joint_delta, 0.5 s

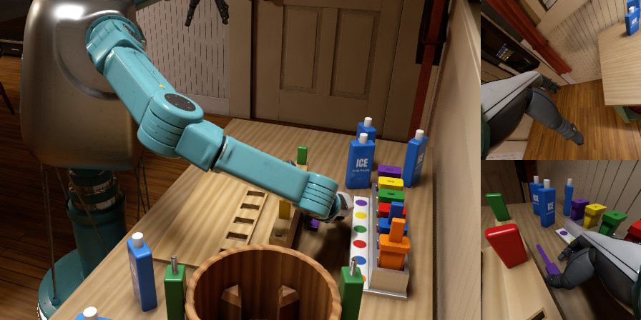R joints 55 79 -66 62 148 -54 -41, 482 -512 19, -9 57 -82, 99 9 -5, 25, tips 17 19 124, 15 75 126, 6 43 74. L joints 107 45 -52 141 84 -115 87, 398 173 303, 0 0 -100, -100 0 0, 96, tips 15 12 123, 21 -106 124, 4 -106 125. Torso joints 192. Base. Camera 67 -1277 628, 26 84 -48, 96 -29 0

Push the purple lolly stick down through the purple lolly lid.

R514477504460486479499499t495500500i500500500m500500500 L500499499499500500500500
